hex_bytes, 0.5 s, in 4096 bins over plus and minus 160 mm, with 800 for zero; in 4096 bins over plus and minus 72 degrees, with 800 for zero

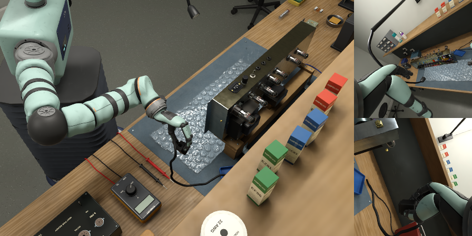R 15 814 502, 23 76 -61, 75 -53 -38, 17, tips 12 24 104, 17 54 104, 4 53 106. L -161 420 915, 0 100 0, -100 0 -3, 81, tips 13 10 103, 18 -89 104, 3 -89 105. Camera 1021, 0 80 59, 100 0 0

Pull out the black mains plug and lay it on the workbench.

A994DCBB075F8548D8FAF80C7F680780380F8098008008008007FB801800800800000800800800800800800800800800
